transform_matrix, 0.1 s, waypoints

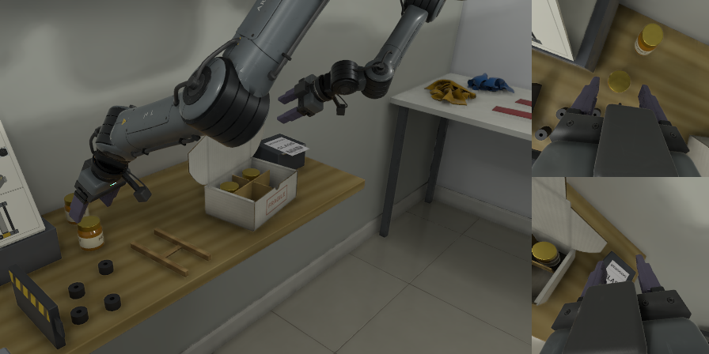R 403 -210 202, 82 0 -57, 40 -71 58, 54. L 553 343 107, 52 0 -85, 1 -100 0, 72. Base. Camera -240 935 660, 46 -76 -46, -85 -53 3
right matrix: 0.407 0.399 0.822 0.403 0.705 -0.709 -0.005 -0.210 0.581 0.581 -0.570 0.202; gripper: 0.054
left matrix: 0.854 0.007 0.520 0.553 0.005 -1.000 0.005 0.343 0.520 -0.002 -0.854 0.107; gripper: 0.072
base: 0.000 0.000 0.000

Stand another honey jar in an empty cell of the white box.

right matrix: 0.407 0.399 0.821 0.402 0.705 -0.709 -0.005 -0.210 0.581 0.581 -0.570 0.201
left matrix: 0.854 0.007 0.520 0.562 0.005 -1.000 0.006 0.343 0.520 -0.002 -0.854 0.090
